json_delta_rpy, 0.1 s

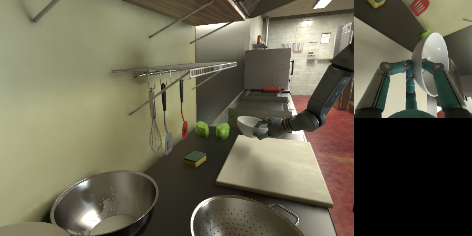R 511 -327 130, 73 -52 -45, -36 -84 40, 1, tips 0 -8 143, 6 5 144, -8 -4 141. Camera 604 696 485, 27 -93 -27, -96 -27 -4

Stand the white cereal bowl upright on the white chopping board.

{"arm": {"position": {"x": -2.0, "y": -3.1, "z": -7.9}, "grip": 0.21, "middle": {"middle_x": 0.0, "middle_y": 0.9, "middle_z": 0.0}}}
